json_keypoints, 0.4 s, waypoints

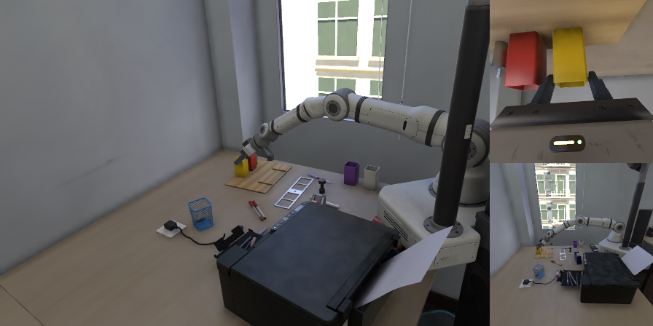R 750 563 92, 47 55 -69, -76 65 0, 58. Base. Camera -758 722 785, 90 -11 -43, -16 -98 -9
{"arm": {"points": [693.4, 496.7, 174.8, 779.9, 537.3, 92.3, 720.3, 588.2, 92.1]}, "base": [0.0, 0.0, 0.000]}

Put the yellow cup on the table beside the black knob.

{"arm": {"points": [693.6, 496.8, 170.1, 775.5, 541.2, 87.6, 725.0, 584.3, 87.3]}, "base": [-0.1, 0.0, 0.000]}
